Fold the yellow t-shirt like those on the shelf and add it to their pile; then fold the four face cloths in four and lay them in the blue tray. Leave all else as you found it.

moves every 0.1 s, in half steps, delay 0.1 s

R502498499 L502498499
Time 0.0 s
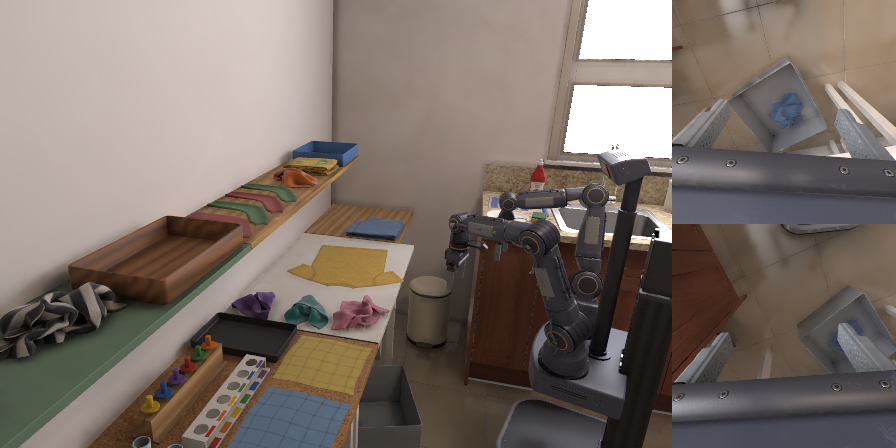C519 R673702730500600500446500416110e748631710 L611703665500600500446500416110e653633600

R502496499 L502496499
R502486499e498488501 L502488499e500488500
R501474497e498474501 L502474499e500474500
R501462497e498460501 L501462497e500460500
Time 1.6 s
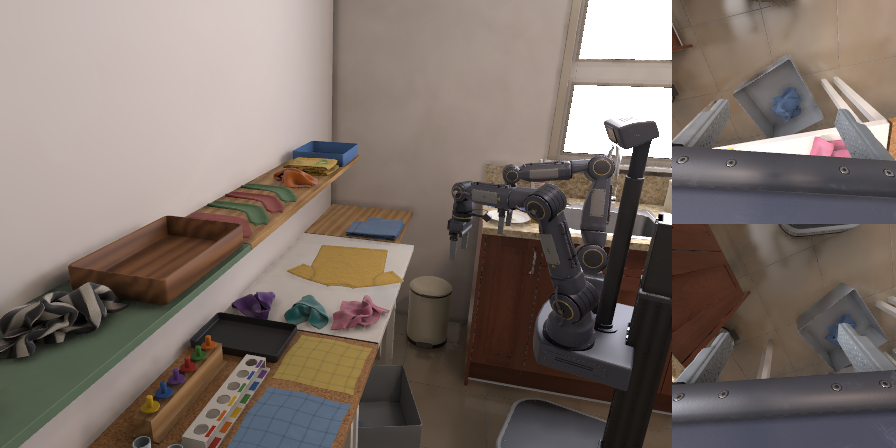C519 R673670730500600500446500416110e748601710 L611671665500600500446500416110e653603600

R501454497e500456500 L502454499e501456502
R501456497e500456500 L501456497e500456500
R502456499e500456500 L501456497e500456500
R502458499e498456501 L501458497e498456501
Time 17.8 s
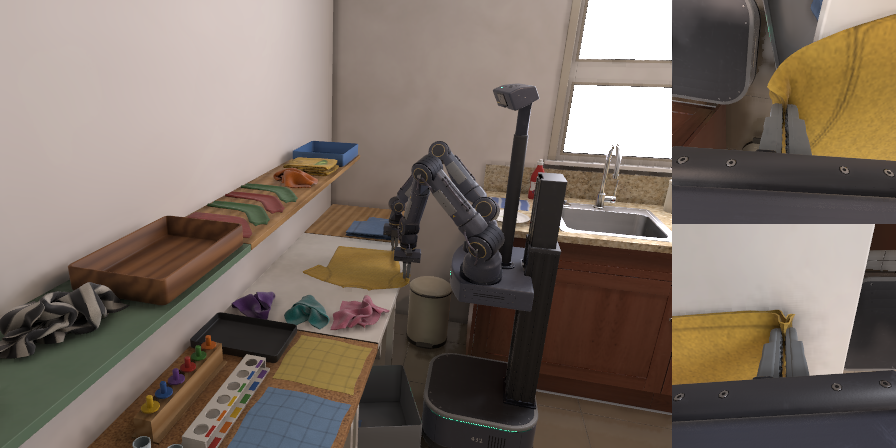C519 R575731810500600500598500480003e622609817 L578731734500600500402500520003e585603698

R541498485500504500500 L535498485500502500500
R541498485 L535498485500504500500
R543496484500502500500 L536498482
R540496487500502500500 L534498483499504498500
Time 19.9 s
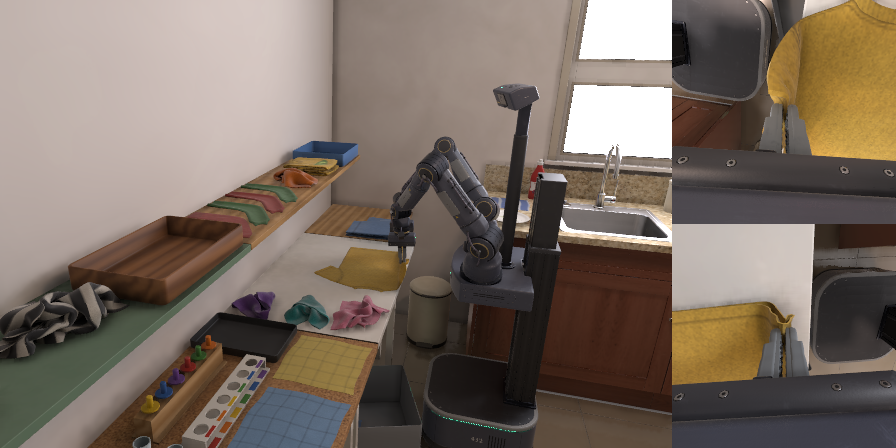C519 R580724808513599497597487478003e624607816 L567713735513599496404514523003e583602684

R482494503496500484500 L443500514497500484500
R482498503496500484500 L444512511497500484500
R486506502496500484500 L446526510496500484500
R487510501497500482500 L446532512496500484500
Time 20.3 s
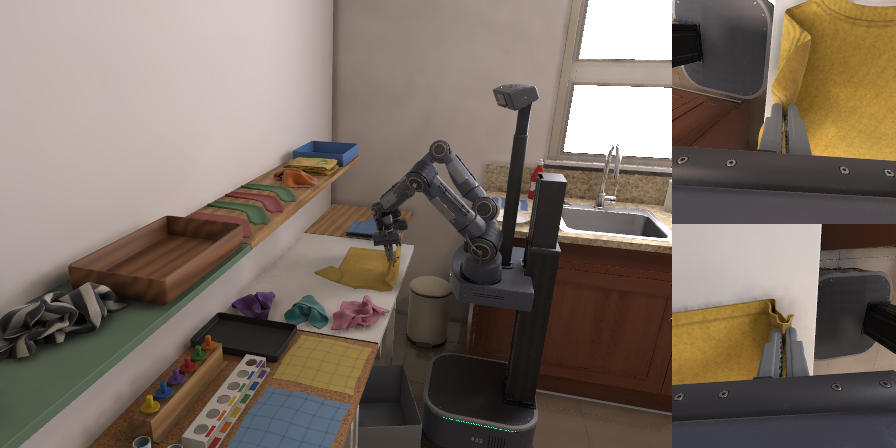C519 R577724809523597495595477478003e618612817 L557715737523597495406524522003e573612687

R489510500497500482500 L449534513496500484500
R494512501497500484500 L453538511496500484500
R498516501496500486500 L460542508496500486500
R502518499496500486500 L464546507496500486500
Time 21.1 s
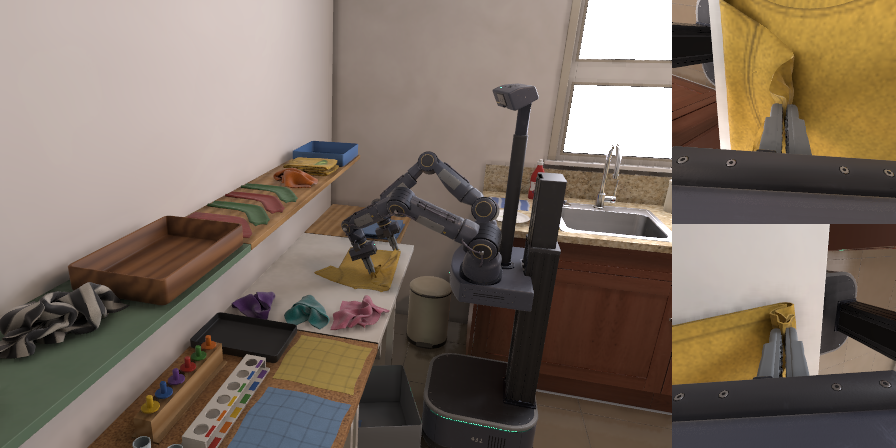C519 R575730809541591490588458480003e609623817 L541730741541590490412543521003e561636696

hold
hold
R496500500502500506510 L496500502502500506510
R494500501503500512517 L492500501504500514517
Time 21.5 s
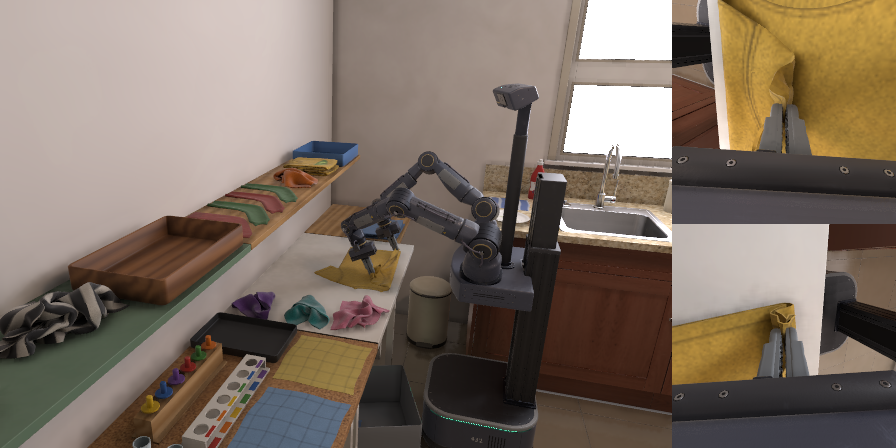C519 R575730809541591490589458480003e609623817 L541729741541591490412542521003e562635696

R492500501504500516500 L492500501504500516500
R492500501503500516527 L494500501504500516527
R489500500503500516500 L492500501504500516500
R490500502503500518500 L489500500503500518500
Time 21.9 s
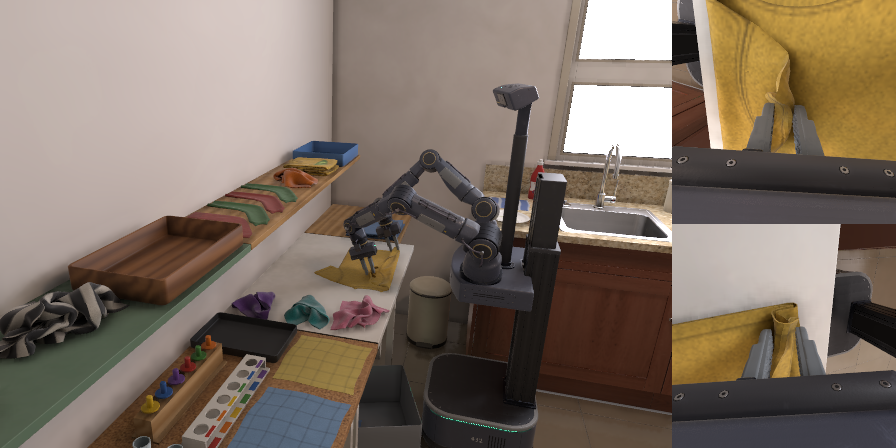C519 R573730810531595492592468479030e612620817 L539730742531595493408532522030e563631695

R482500503507500521500 L482502503505500522500
R476502506507502525500 L474504505507500525500
R470502506505500528500 L468504507507500527500
R470502506507500527500 L466502508505500528500
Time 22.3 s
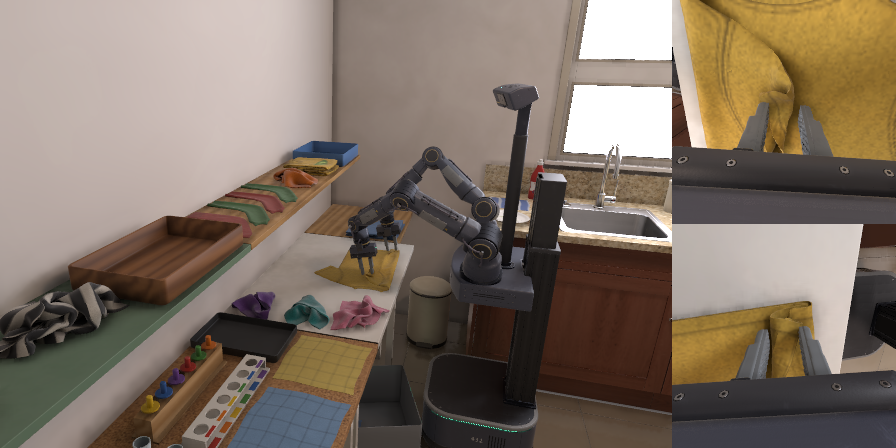C519 R568731811515599496596484477030e615616817 L534731742516599496404516523030e565626695

R464500507507500521500 L463500509505500522500
R458500509504500514500 L457500507504500514500
R455500511501500508500 L454500509501500508500
R453494511501500506505 L452496510501500506505
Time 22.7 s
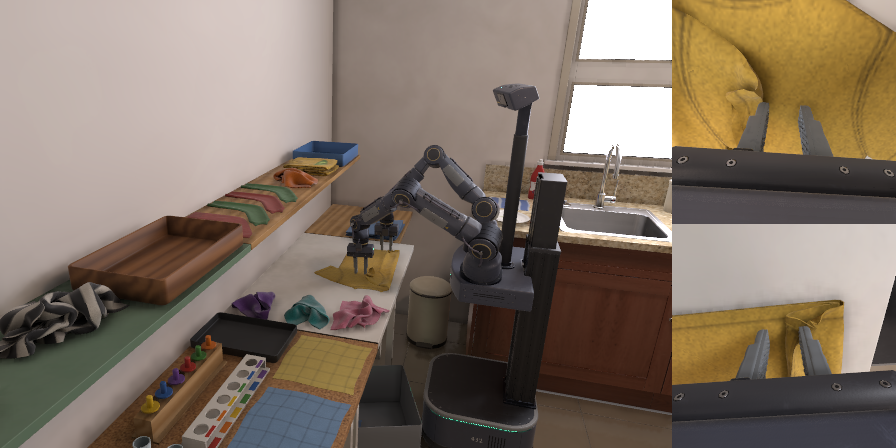C519 R559731813502600500597498477030e614617817 L525731745502600499403502523030e565627696

R446470512 L453472511502500504500
R440446513501500502510 L450446510501500502510
R436432512 L450432510
R441436514 L453436511
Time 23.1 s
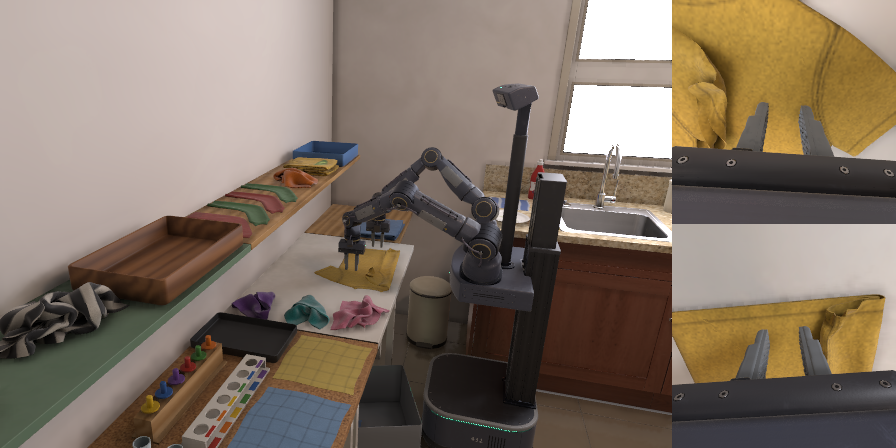C519 R547722816500600500597500477040e612618816 L514722747500600500403500523040e565629698

R462458508 L468458507
hold
hold
R502498499
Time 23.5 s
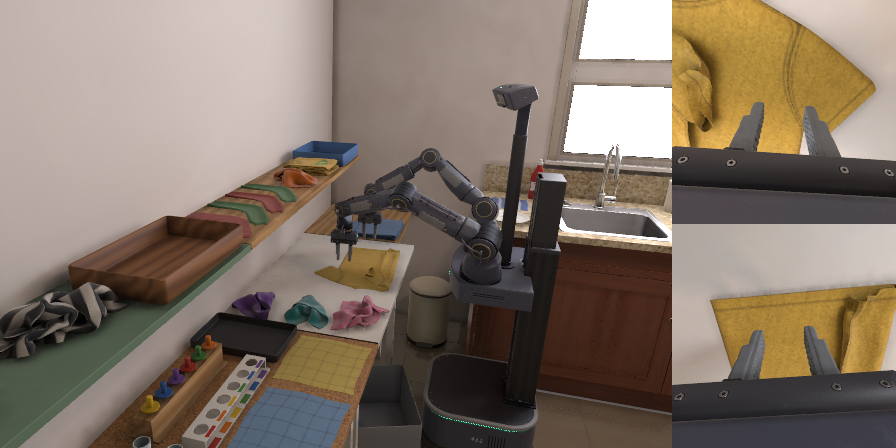C519 R542717817500600500597500477040e610619815 L510717748500600500403500523040e564631699

L502498499
hold
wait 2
B502498500
B504496499
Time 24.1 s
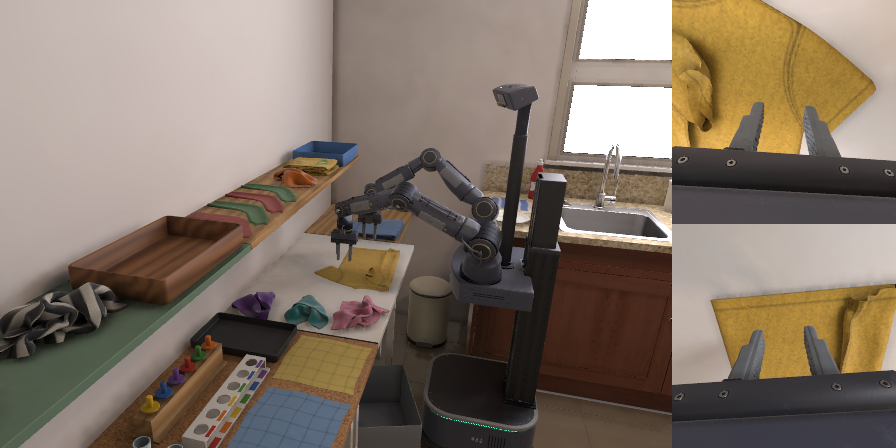C519 R542717817500600500597500477040e610619815 L510717749500600500403500523040e564630699

B506494499
B507494499
B506494499
B504496499
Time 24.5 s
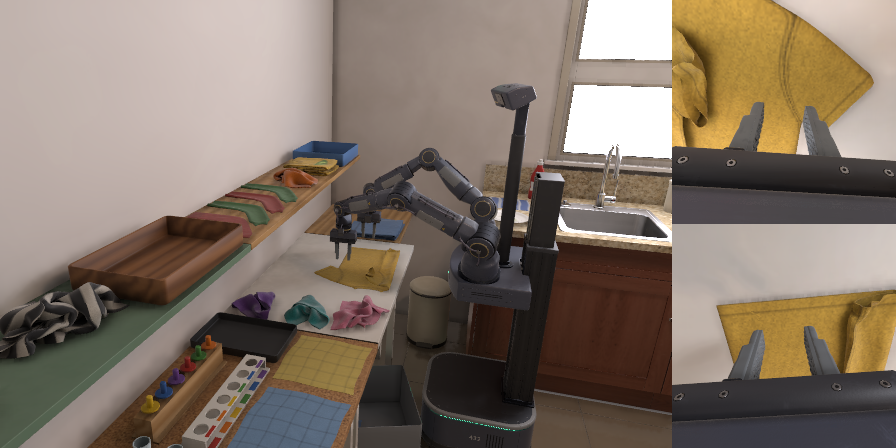C519 R540717821500600500597500477040e609619818 L508717752500600500403500523040e562631703

hold
hold
B501500500
B502499500
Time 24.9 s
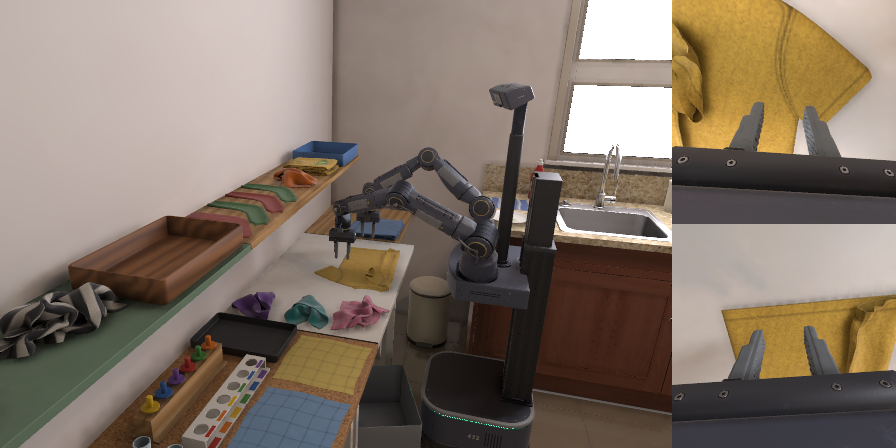C519 R540717821500600500597500477040e608619819 L508717753500600500403500523040e562630703

B502498499
B502497499
B503497499
B504497500
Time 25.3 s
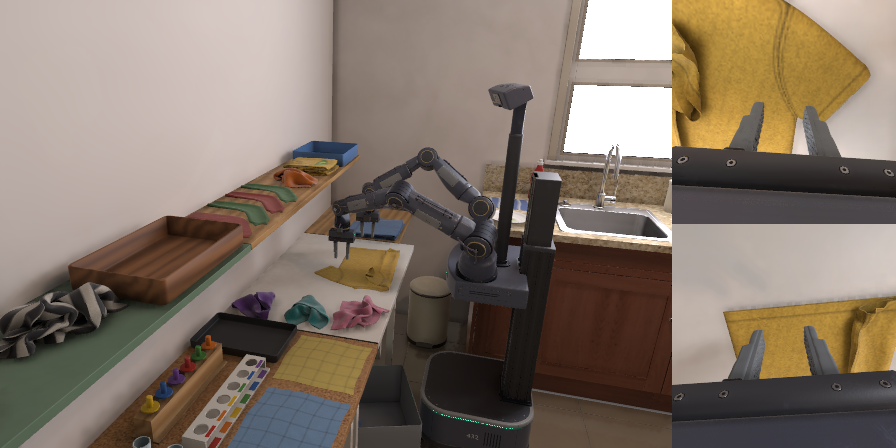C519 R540717823500600500597500477040e608619820 L507717754500600500403500524040e561630705

B504496500
B504496500
B504496499
B504497499
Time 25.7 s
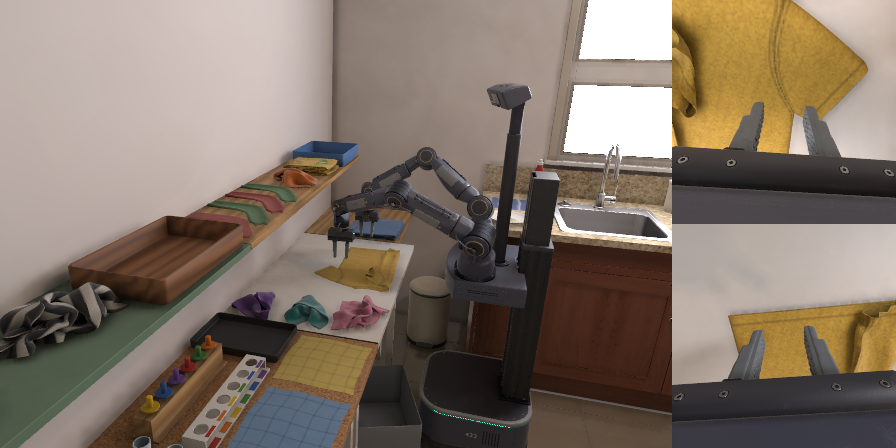C519 R539717825500600500597500477040e607619822 L506717757500600500403500524040e560630707

B504497499
B503497499
B503497499
B502498500
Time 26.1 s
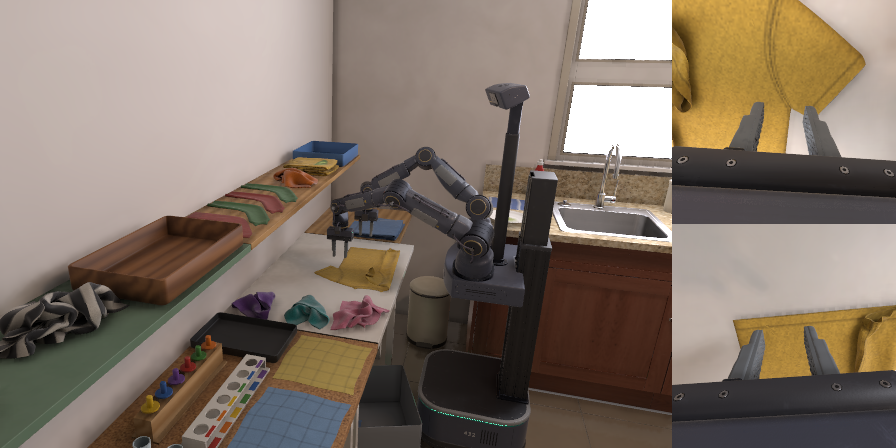C519 R538717827500600500597500476040e606619824 L505717758500600500403500524040e559630709

B502498500
hold
hold
hold
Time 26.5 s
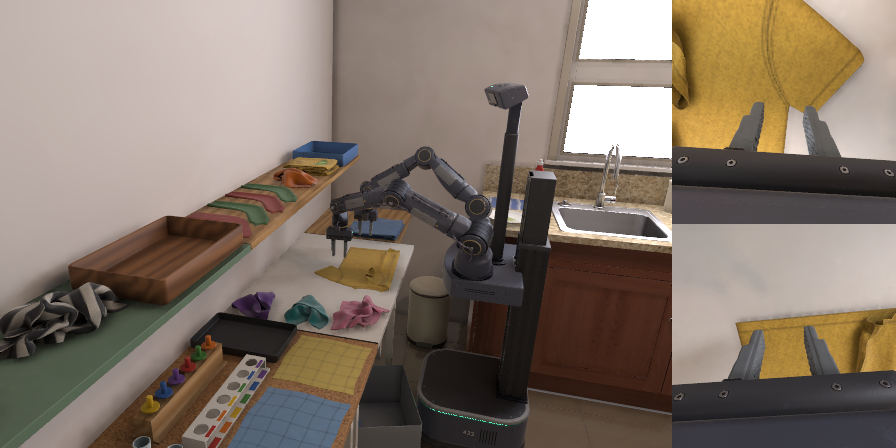C519 R538717827500600500597500476040e606619825 L505717759500600500403500524040e559630709

hold
R483510492500500500497 L474510489506490499497
R466522486500500500496 L446522480513480499494
R455530480 L427530472514476498500
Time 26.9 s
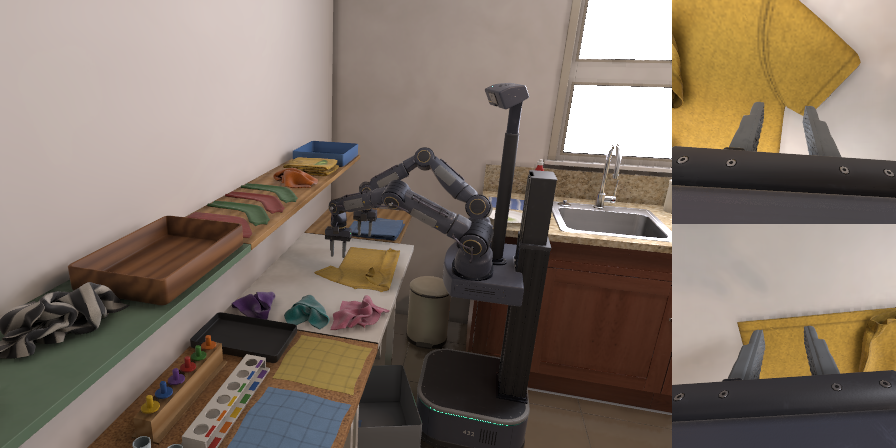C519 R534719826500600500597500476040e603622824 L500719758501600503402500518040e557635708

R455528482 L428528474515476500492
R457526481 L433526474515474500500
R461524484 L435526475515476500500
R473516488 L458518483511484500500
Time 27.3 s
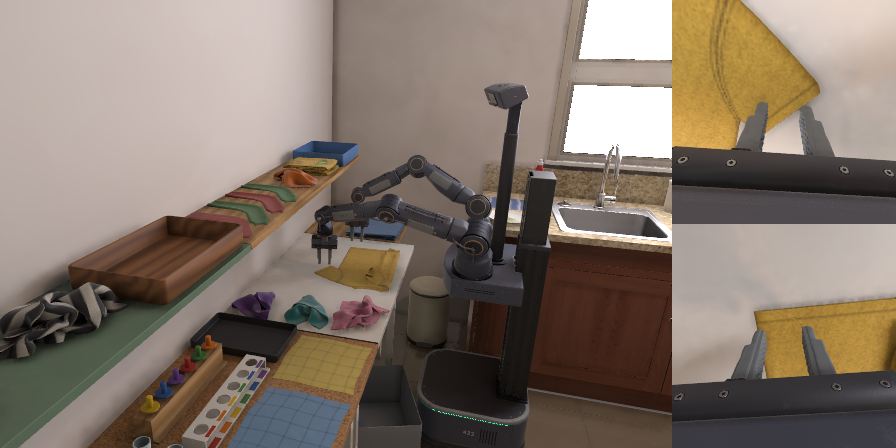C519 R525725823501600500597499476036e595631820 L485725753500599514400500500032e552649706

hold
L502496499
R504498500501500502497
hold
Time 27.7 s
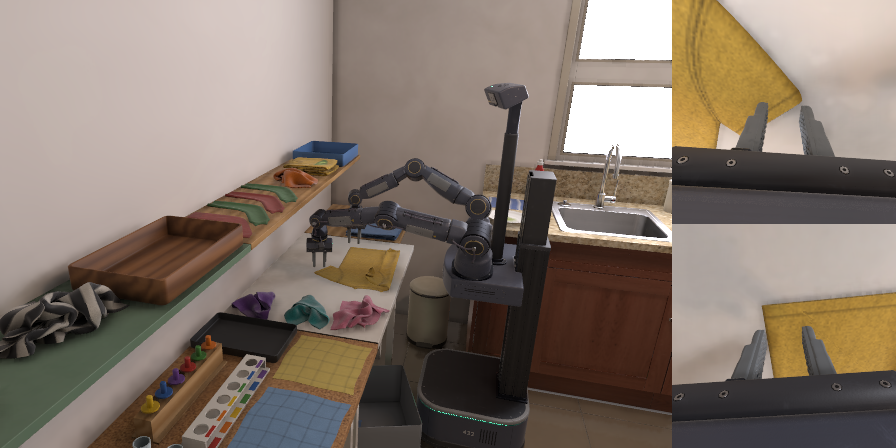C519 R524726822500600500597500476036e594632820 L483726752500599516400500498032e551652706

hold
hold
hold
L504498500
L506498499
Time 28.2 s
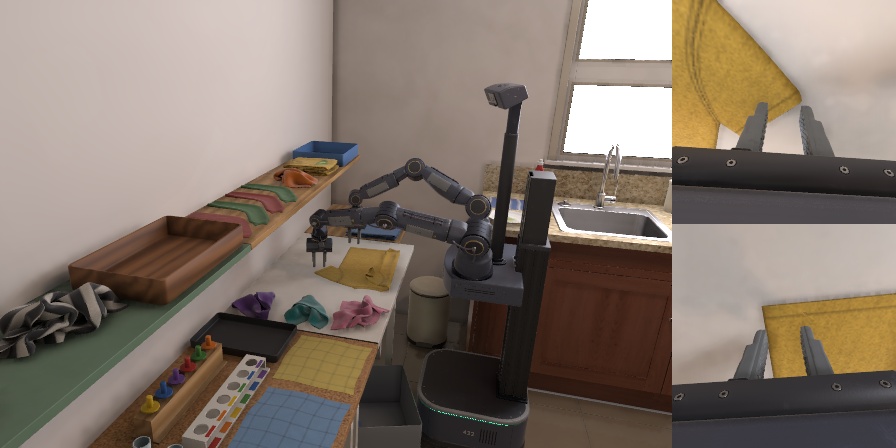C519 R524726822500600500597500476033e594632820 L483726752500599516400500498032e551651706

hold
hold
hold
R500526500 L505524502
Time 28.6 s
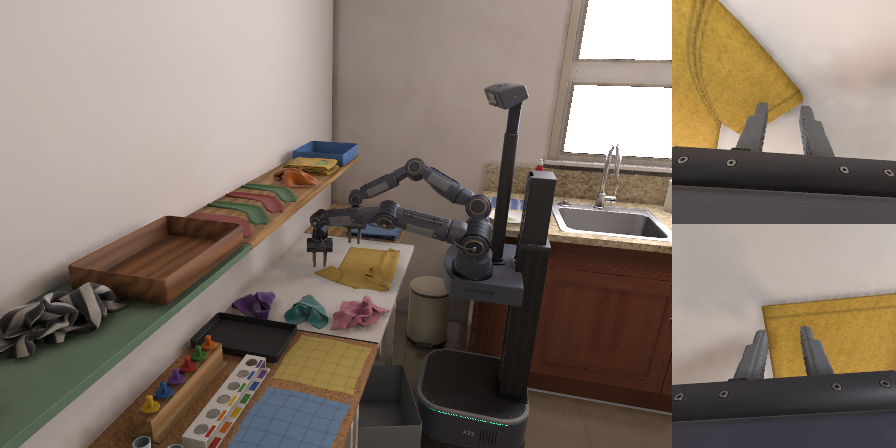C519 R524726822500600500597500476033e594632820 L483726752499599516400500498032e551651706

R500550500 L510548504
R502548499 L510548504
R502522499 L505522502
R502508499 L504506498
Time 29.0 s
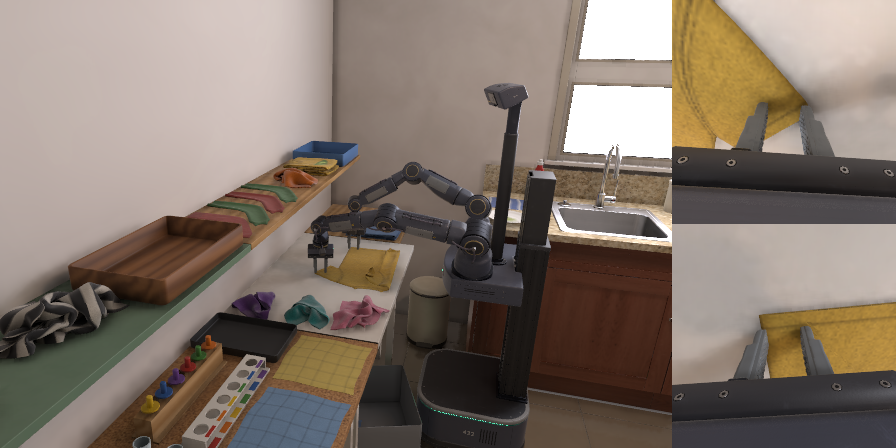C519 R524734822500600500597500476033e592636820 L484734753500599516400500498032e551654707

R502508499 L504506498
L502504499
hold
hold
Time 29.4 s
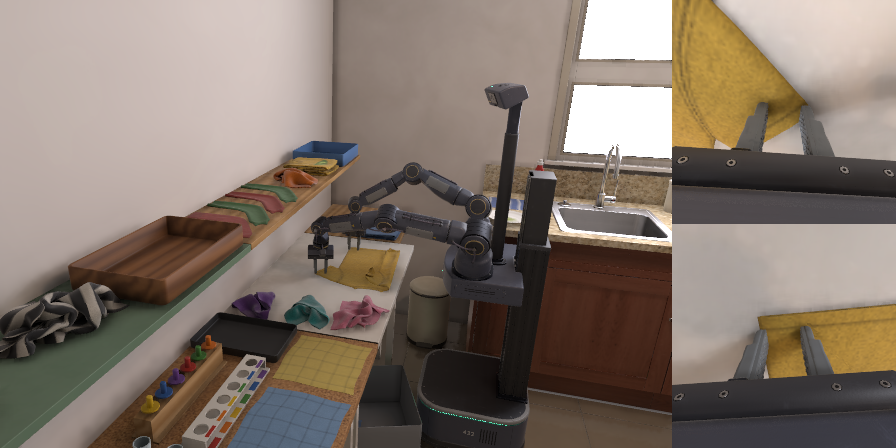C519 R524735822500600500597500476033e592637820 L484735753500599516400500498032e551655707

R502502499500500500490 L502502499500500500490
R502502499500500500490 L502502499500500500490
R502502499500500500490 L502502499500500500490
hold
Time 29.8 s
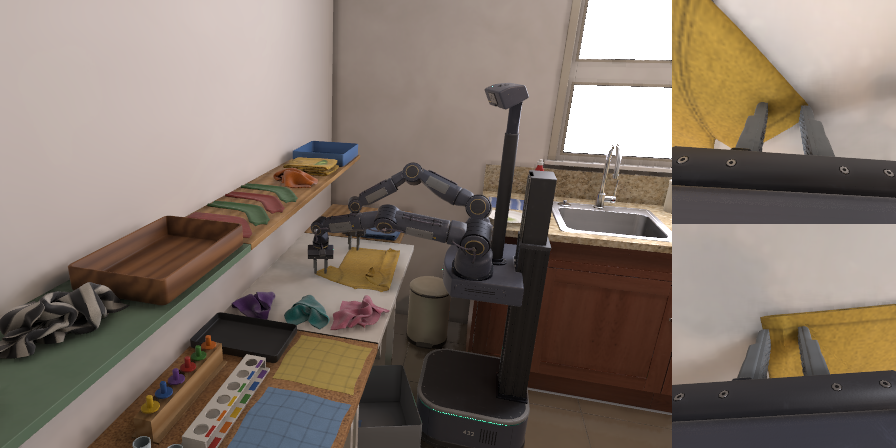C519 R524735822500600500597500476024e592637820 L484735753500599516400500498023e551656707

hold
hold
R502502499500500500491 L504502498500500500490
L504502498500500500490
L504502498500500500490
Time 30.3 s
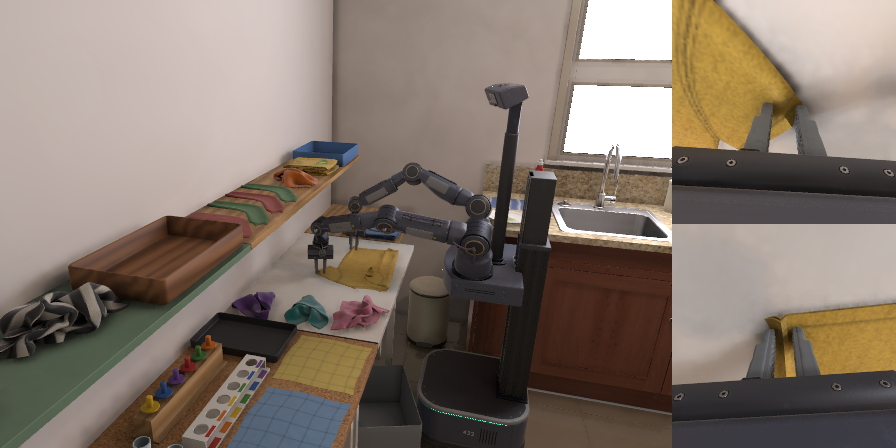C519 R524735822500600500597500476015e592637820 L484735753500599516400500497022e551655707

hold
hold
L502502499500500500503
R502502499500500500493 L502502499500500500496
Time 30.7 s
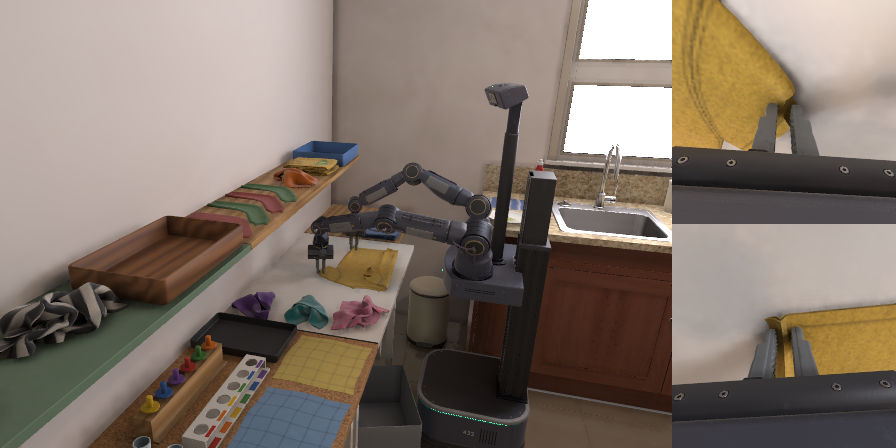C519 R524735822500600500597500476015e592637820 L484735753500599516400500497013e551656707

hold
hold
hold
R504502498500500500503
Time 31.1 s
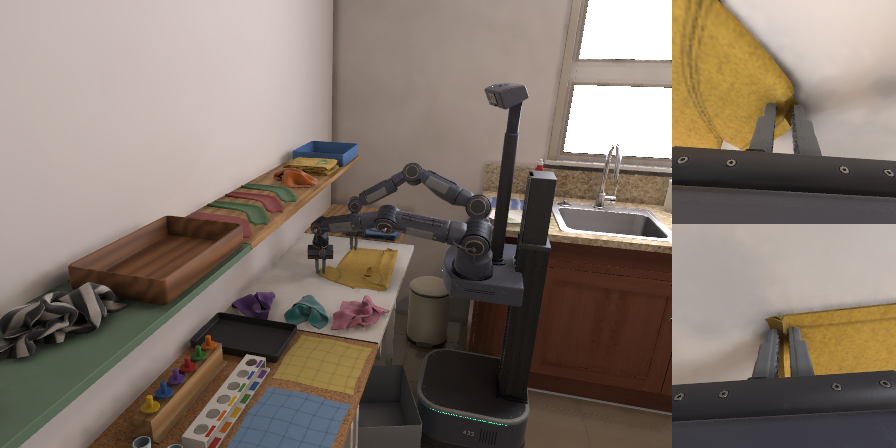C519 R524735822500600500597500476006e592637820 L484735753500599516400500497012e551656707

hold
hold
R502502499500500500495 L504502498500500500495
hold
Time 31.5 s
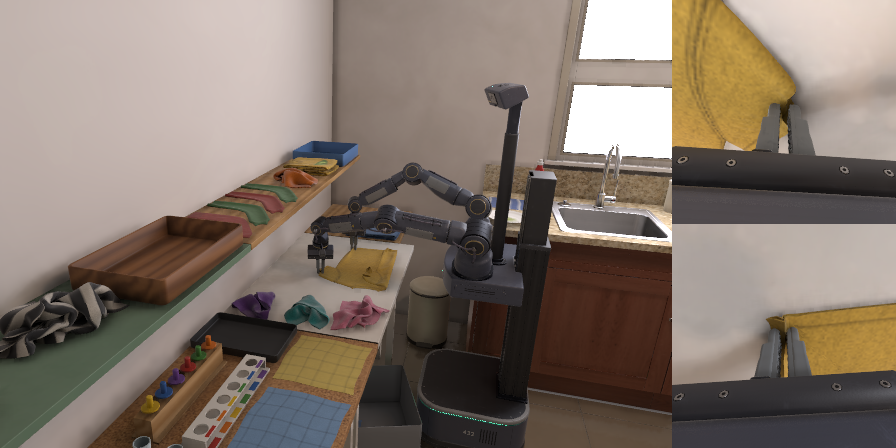C519 R524735822500600500597500476009e592637820 L484735753500599516400500497002e551656707

hold
hold
hold
hold
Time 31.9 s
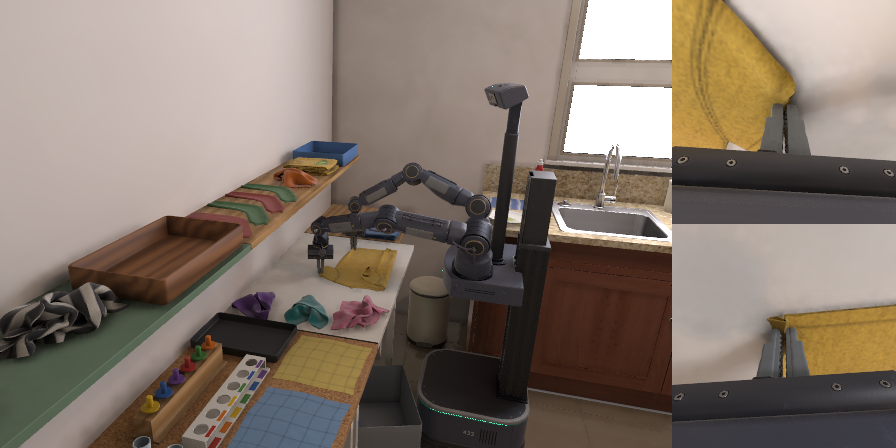C519 R524735822500600500597500476004e592637820 L484735753500599516400500497002e551656707

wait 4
Le502504510
hold
R506494498500500504500 L510488498498504505500e509464505
R511480495503500512500 L519462494498508512500e513418490
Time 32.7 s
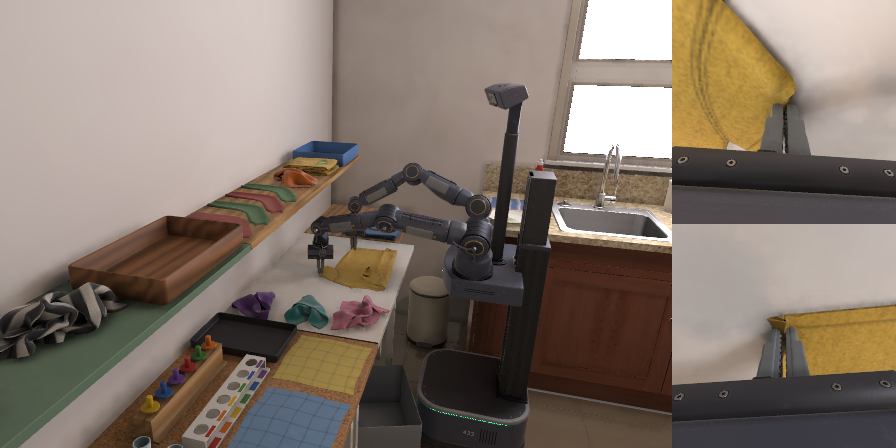C519 R524735822500600500597500476004e592637820 L484735753500599516400500497002e552653708

R516468496504500516500 L527438493498510516500e523392482
R516462496505500517500 L531428491499510518500
R516466496503500516500 L537436491498510516500
R519472494503500518500 L547438489498512516500
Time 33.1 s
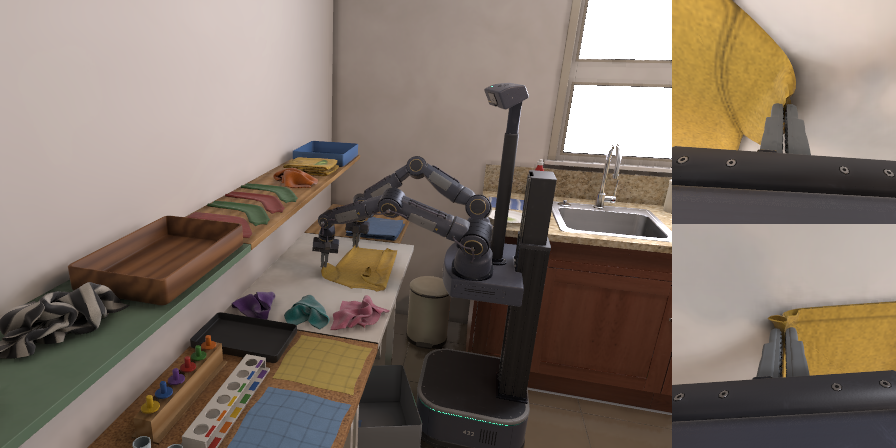C519 R526729822490599503597511476004e599626821 L489723752490598515401489504002e557631704

R524476494503500518500 L557442486496512517500
R525476493505500517500 L562442487497512519500
R525478493504500516500 L568452486497512519500
R527486493504500516500 L573470482496512517500
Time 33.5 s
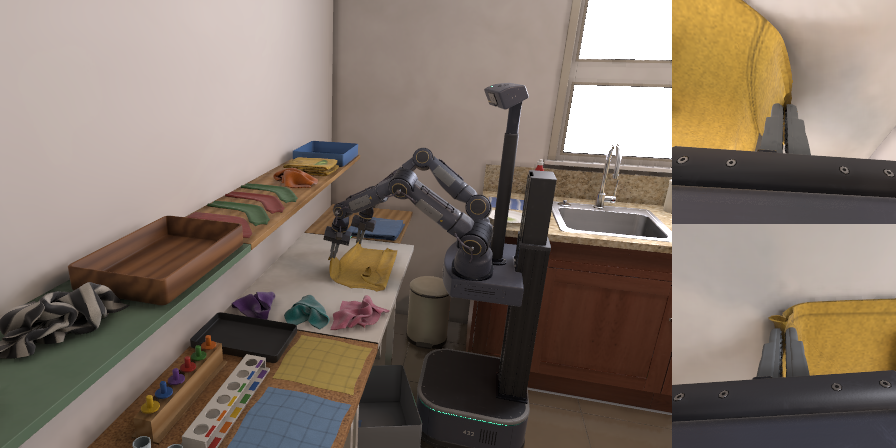C519 R531724820476597506594525477004e605616820 L502711749477596515404475514002e568612699

R529492492503500516500 L577484482494512518500
R532492493505500517500 L579486481494512518500
R530496494505500517500 L579496481493512518500
R527504493505500517500 L579516481493512518500
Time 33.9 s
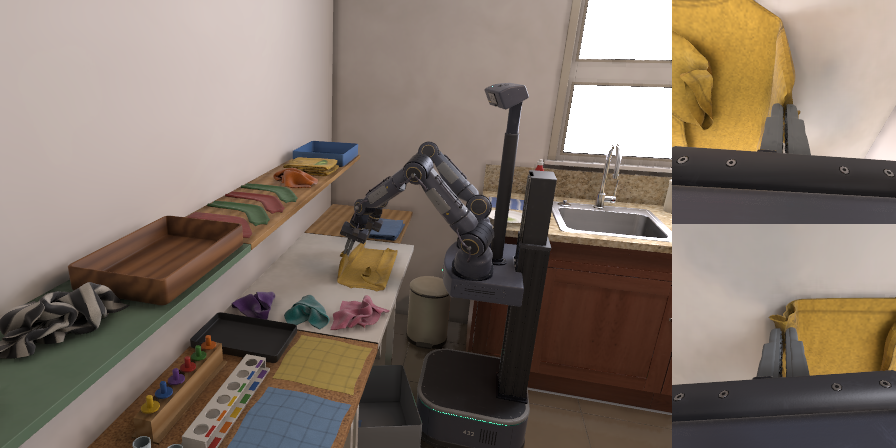C519 R537723819465593509591536478004e610609817 L518708745466593514410464523002e581600699

R525514493505500517500 L580532483491510519500
R525516493505500517500 L580536483491510519500
R523520492504500516500 L574542484493510518500
R515520494504500516500 L565552485495508519500
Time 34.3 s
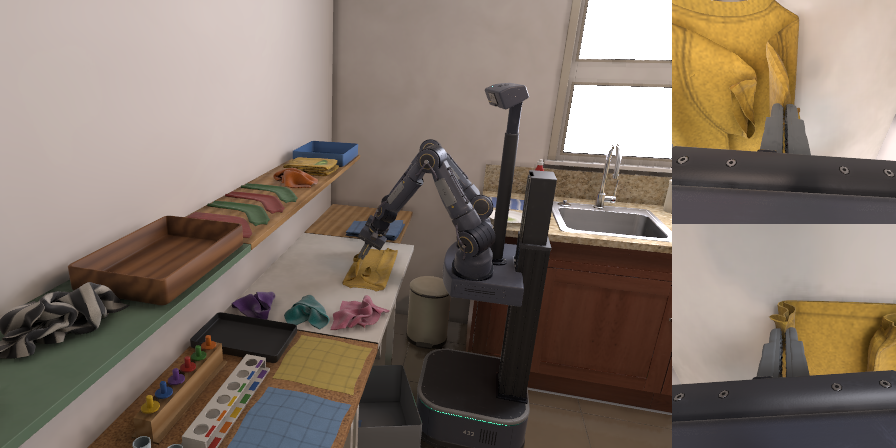C519 R542726818454588511586547479004e606606802 L534716742455588512417454532002e597596718

R509520496503500516500 L557560486497508519500e605580679
R508518499503500518500e455532400 L554560488500508520500e601606666
R507510501504500516500e464530422 L538542488500506515500e571592611
Re482518458 L517518495
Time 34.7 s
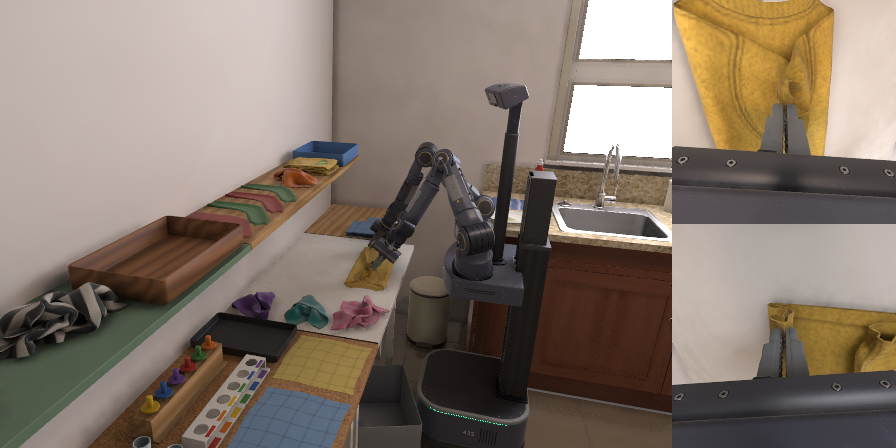C519 R544730817446583513581556480004e597611783 L544726739446583513425445536002e617614750

L504504498501502502500
hold
hold
hold
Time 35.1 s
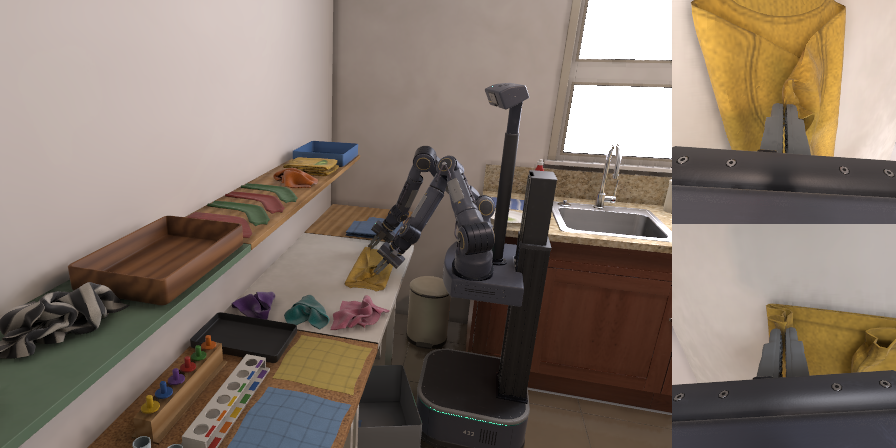C519 R543730817444582513580558481004e597611782 L544727739444582514426443537002e618616751

hold
hold
L500500500
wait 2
R501500497499500498510 L501500497499500498510
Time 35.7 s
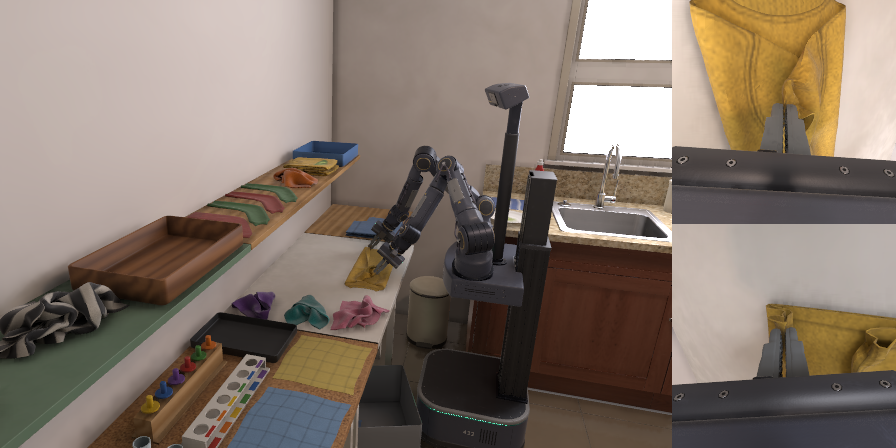C519 R543730817444582513580557481004e597611782 L544728739444582514426444537002e618616751

R501502497496500486508 L504500498499498494507
R502506495493500475519 L506500498499496487515
R500504500495500472500 L507500497499496483500
R497496503496500476500 L507500497497496484500
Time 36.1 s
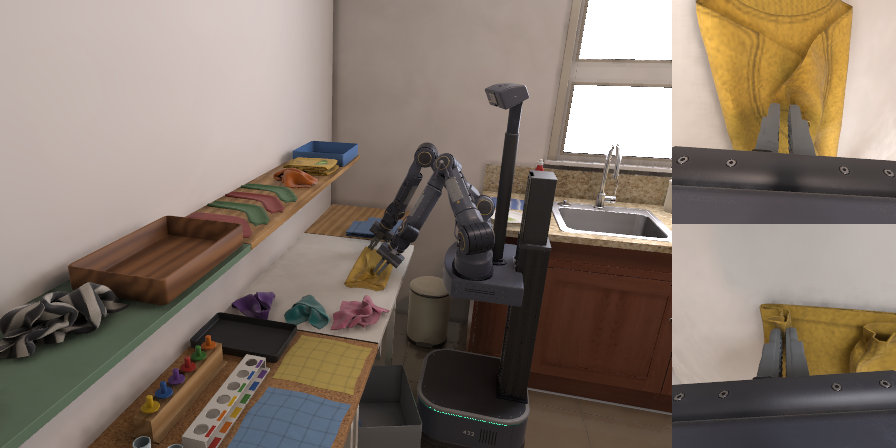C519 R543731817458590510588543479004e602608801 L545728739452587512420451535009e611610745

R497490503496500480500 L506500498499496487500
R499492503494500476530 L508500499498496486509
R501498497491500469500 L507500497498496481500
R502500495490500467500 L509502496497496477500
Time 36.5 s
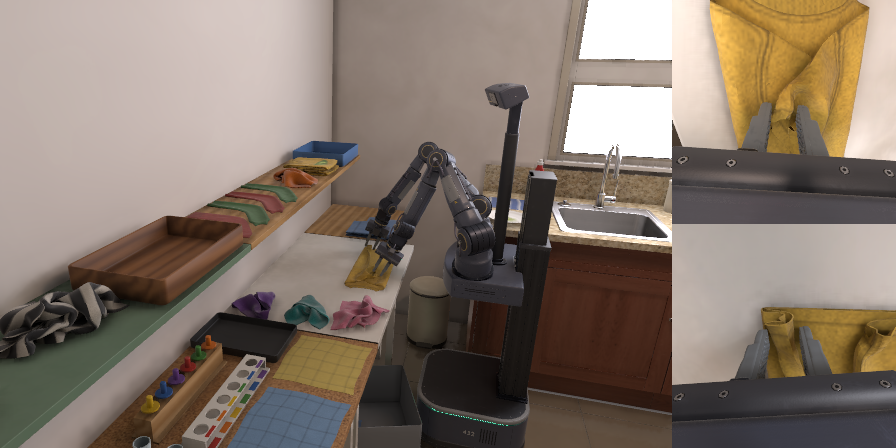C519 R543730818473596507593528477034e609614823 L546728739460591509415459534025e601603732

R509504492491500469500 L513504495496496476500
R514506492491500469500 L519506494495498472500
R517508493492498471500 L519504494495500472500
R523506492494500476500 L523504492495500474500
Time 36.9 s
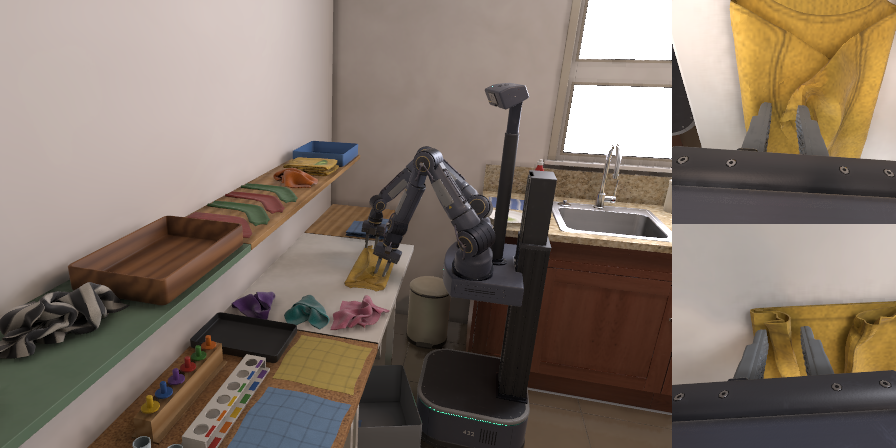C519 R545732817497600500597503477034e606621827 L550729738480598505408479534025e584601711

R535502490 L534502492496500480500
R545498487 L540502492496500486500
R549494488500500500500 L544502490497500488500
R548486490500506500500 L537494495497500488503
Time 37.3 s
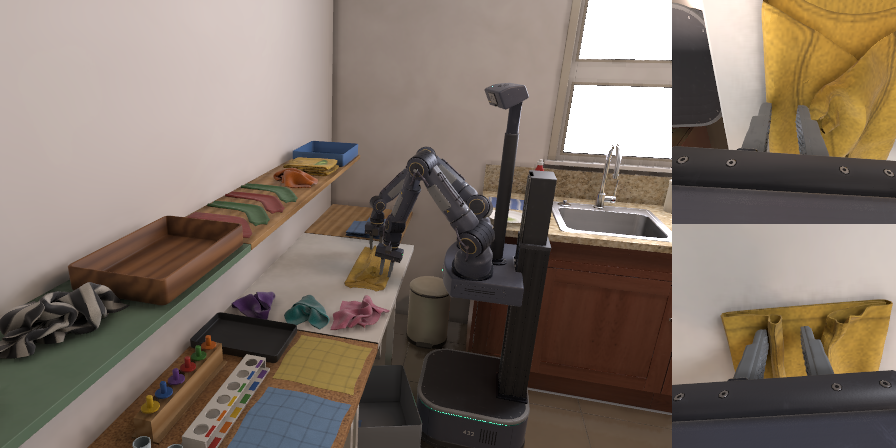C519 R554731815500600500597500476034e608618827 L557730736490599502407490534025e580602704

R545468498500520500500 L528474505498500490500
R545452503500532500500 L521456513499500492507
R545444505500536500500 L518450516499500492500
R545444505500536500503 L518450516499500492510
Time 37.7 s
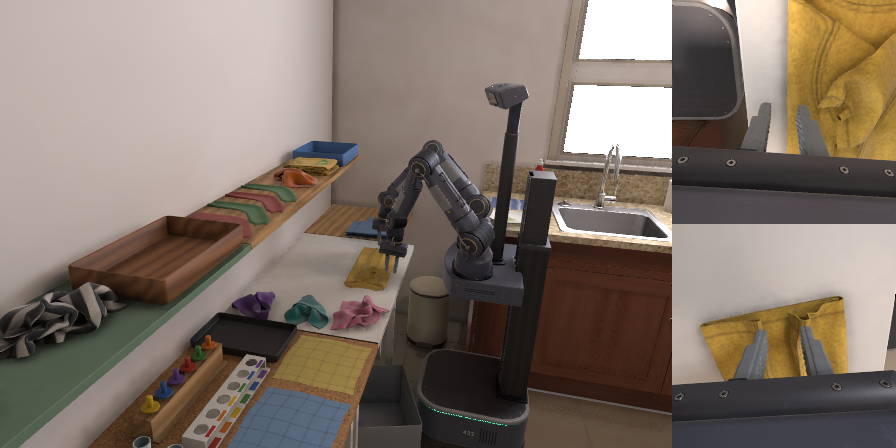C519 R563722815499600500590501456034e617609826 L561722739496600501406496534036e582599699

R545444505499538498500 L518450516499500492500
R539454505499530498500 L516458513499500494500
R520474502500516500500 L508476508
R506494499500506500500 L503494503499500498500
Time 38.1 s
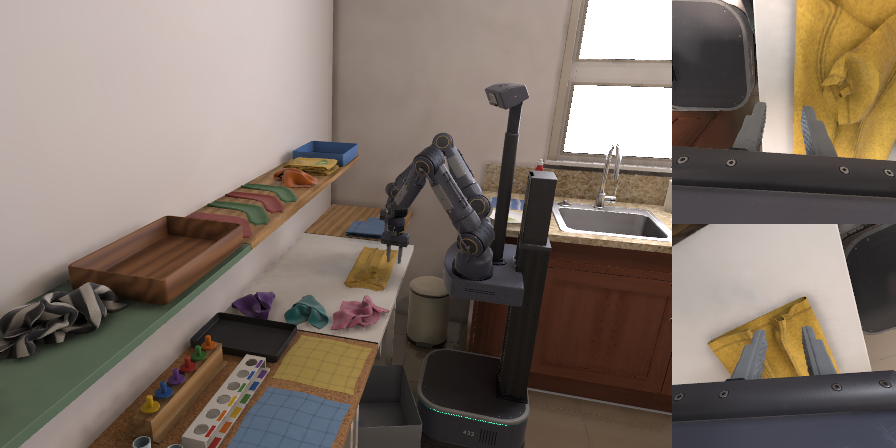C519 R569715816499600500581500441037e626602824 L564715741500600500406500534036e584596695

R500500500
hold
R502498499
hold
hold
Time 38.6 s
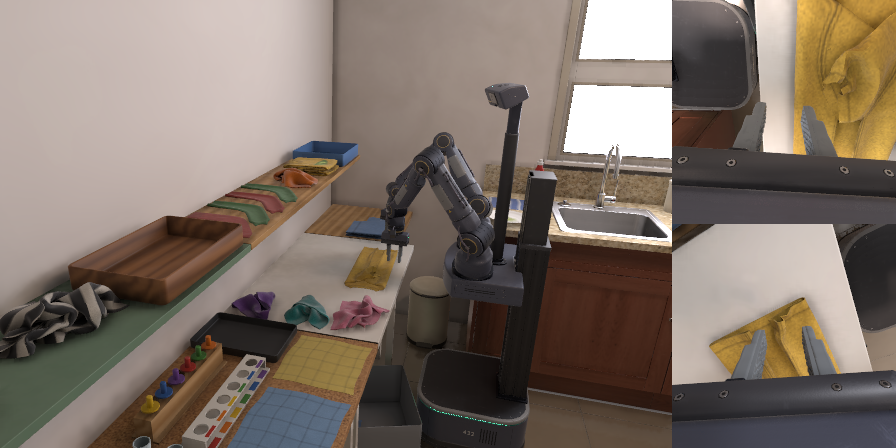C519 R569715816500600500580500441037e625602824 L564715741500600500406500534036e584596695

R505500496499512503500 L486500519500514500500
R510502493498524505500 L472500540500528500500
R512502493496530506500 L464500554500536500500
R514502492496532506500 L465498556500538500500
